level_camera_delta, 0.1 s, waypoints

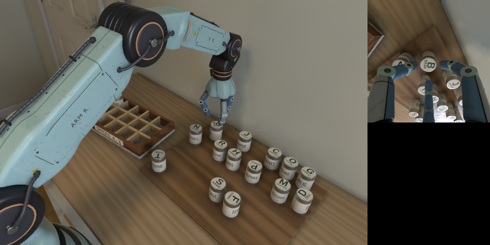R 123 565 761, 1 100 0, 94 0 -33, 50, tips 0 -33 146, 29 17 146, -28 16 146. Base. Camera 678, 1 62 79, 100 -1 0

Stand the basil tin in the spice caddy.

R500518497500500500501t500501500i500500500m500500500 B499501500
